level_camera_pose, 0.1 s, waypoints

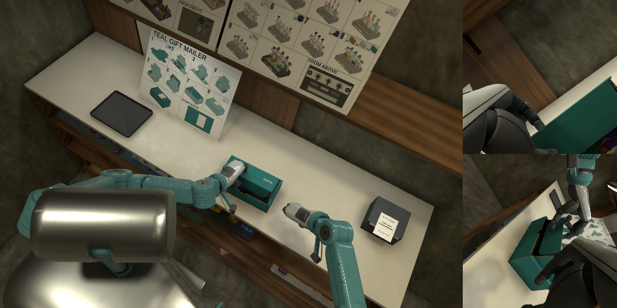R 255 1033 418, 19 92 34, -80 -6 60, 18, tips 15 24 124, 15 71 125, 6 43 74. L 83 1038 559, 31 91 28, -45 40 -80, 16, tips 16 -26 124, 16 -70 124, 6 -43 69. Base. Camera 1945, 4 85 53, 100 -5 0
R564758355519592534420494560018t500500500i500500500m500500500 L521760390531591528455540420016t500500500i500500500m500500500 B500500500

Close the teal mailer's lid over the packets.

R572758349519592536430487571013t500503500i500497500 L520763388526595518453529416001t500496498i500503500m500499498
